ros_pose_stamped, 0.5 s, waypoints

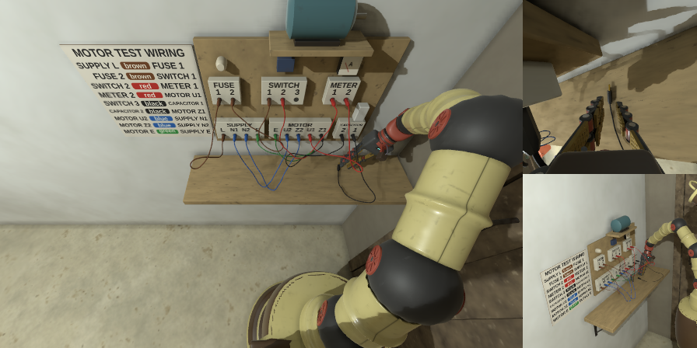R 589 -203 57, 13 40 -91, -28 -86 -42, 25. Base. Camera 52 186 743, 59 -2 -81, -4 -100 0
pose: {position: {x: 0.5889, y: -0.2029, z: 0.0572}, orientation: {x: -0.965, y: 0.155, z: -0.033, w: 0.211}}
gripper: {position: 0.0247}
base: {forward: 0.0000, left: 0.0000, turn_left: 0.000}

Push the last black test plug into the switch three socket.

pose: {position: {x: 0.5881, y: -0.2020, z: 0.0543}, orientation: {x: -0.964, y: 0.155, z: -0.036, w: 0.214}}
base: {forward: 0.0001, left: 0.0001, turn_left: 0.000}
